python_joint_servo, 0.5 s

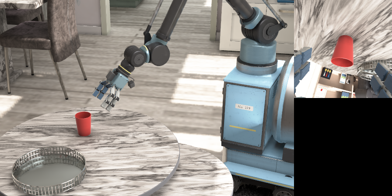R joints -53 46 151 -5 50 6, 770 635 601, 43 49 -76, -75 67 1, 120. Camera -221 2156 1459, 41 -81 -42, -90 -44 -1
arm.servo_j([-0.919, 0.798, 2.640, -0.082, 0.871, 0.101])
arm.gripper.move(0.120)

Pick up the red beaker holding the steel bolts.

arm.servo_j([-0.913, 0.856, 2.648, -0.058, 0.837, 0.048])
